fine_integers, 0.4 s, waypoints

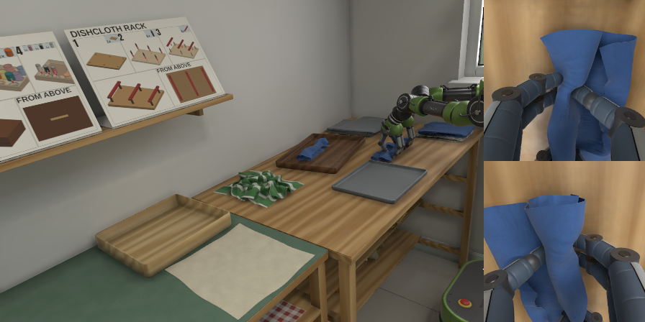R 509 -64 20, -1 0 -100, -100 0 1, 19, tips 0 -23 145, 12 13 147, -12 13 147. L 502 59 21, 0 0 -100, 100 0 0, 10, tips 0 16 145, 12 -10 147, -12 -12 147. Base. Camera -188 1542 635, 70 -63 -35, -70 -71 -12
50928,-6407,1983,22205,-22186,-77,1867,0,-2264,14486,1151,1290,14725,-1152,1337,14718,50202,5948,2101,22173,22191,11,987,0,1598,14479,1152,-1007,14693,-1152,-1191,14657,0,0,0

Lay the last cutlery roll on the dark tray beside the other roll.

50923,-6435,2423,22197,-22190,-73,390,0,-1047,14102,1152,152,14273,-1152,167,14259,50170,6020,2346,22187,22200,-4,0,0,1098,14356,1151,-463,14498,-1152,-762,14495,15,-4,0
